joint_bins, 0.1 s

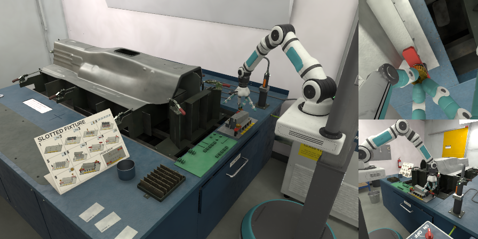R joints 28 50 92 0 37 53, 568 -266 106, 0 0 -100, 16 -99 0, 9, tips 0 -13 146, 112 -37 130, 7 11 146, -6 10 146, -112 -36 130. Torso joints 744. Base. Camera -166 1357 996, 54 -68 -50, -78 -62 0

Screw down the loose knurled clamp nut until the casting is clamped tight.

128 128 128 128 129 168 17 128 128 128 128 128 128 128 127 128 127 128 127 128 128 128 128 128 128 128
